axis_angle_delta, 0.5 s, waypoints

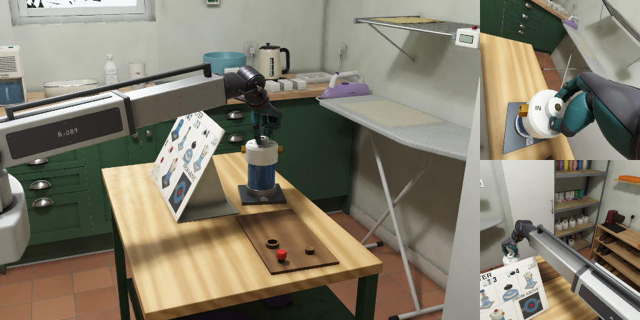R 852 155 199, -1 1 -100, 83 56 0, 36, tips 13 21 122, 24 71 123, 7 72 122, -8 29 72, -17 30 63. Base. Camera 112 -1201 690, 41 84 -34, 90 -44 0

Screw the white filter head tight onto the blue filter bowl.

position: -0.1 -0.1 0.0; rotation: -0.01 0.00 -1.00 67.9; gripper: 2.1; thumb: 0.4 1.3 -0.2; index: -0.1 -0.7 -0.1; middle: 0.0 -0.6 -0.2; ring: 0.0 -0.1 -0.6; little: 0.0 0.0 -0.5
base: 0.0 0.0 0.0
